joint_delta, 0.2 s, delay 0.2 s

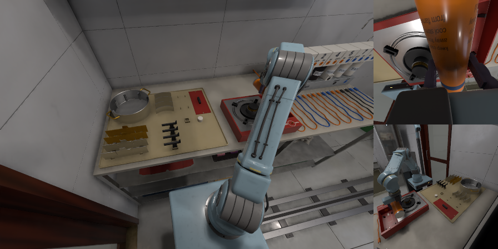R joints 35 44 -4 68 -20 79 -61, 558 -381 164, 0 -2 -100, -1 -100 2, 53. Torso joints 465. Base. Head -12 51. Camera 15 169 648, 62 -13 -77, -21 -98 0

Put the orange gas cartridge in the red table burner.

R574560502424498522421492
